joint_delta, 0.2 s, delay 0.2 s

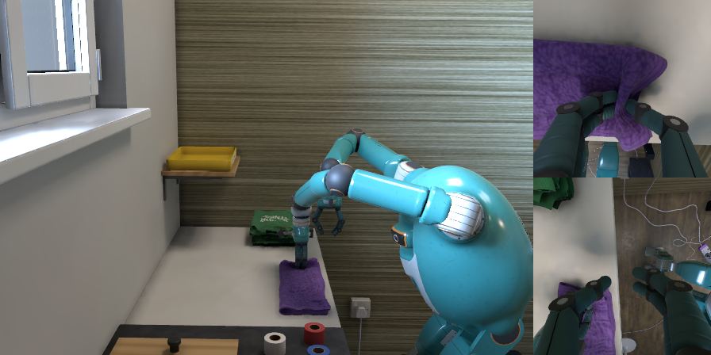R joints 124 91 -95 137 -78 77 69, 363 -240 113, 0 0 -100, -100 -1 0, 29, tips 0 -24 145, 12 22 147, -12 22 147. L joints 132 12 -110 70 -60 62 -15, 469 -139 20, 0 -1 -100, 0 -100 1, 8, tips 0 12 142, 12 -13 144, -12 -14 144. Torso joints 404. Base. Camera 595 1582 702, 0 -98 -21, -100 0 1

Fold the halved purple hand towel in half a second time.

R500500500499500500499501t500500500i500500500m500500500 L498504497506498495501492t500490496i500508498m500508497 B500500500
